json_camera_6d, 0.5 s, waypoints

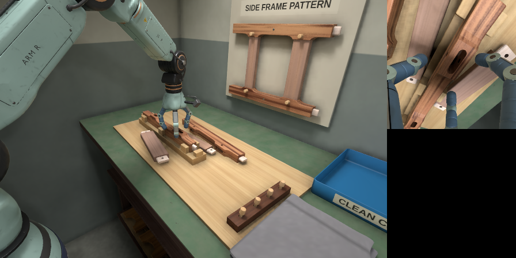R -70 -2 846, 0 89 45, -80 27 -53, 80, tips 0 -48 147, 42 23 147, -41 24 147. Base. Camera 467, -1 -89 -45
{"arm": {"position": [-0.070, -0.002, 0.846], "rotation": [0.597, 0.356, -0.719, -0.802, 0.271, -0.533], "gripper": 0.080, "thumb": [0.000, -0.048, 0.147], "index": [0.042, 0.023, 0.147], "middle": [-0.041, 0.024, 0.147]}, "base": [0.000, 0.000, 0.000]}

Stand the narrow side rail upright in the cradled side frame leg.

{"arm": {"position": [-0.069, 0.020, 0.858], "rotation": [0.598, 0.356, -0.719, -0.802, 0.272, -0.532], "gripper": 0.080, "thumb": [0.000, -0.048, 0.146], "index": [0.042, 0.024, 0.147], "middle": [-0.041, 0.024, 0.147]}, "base": [0.000, 0.000, 0.000]}
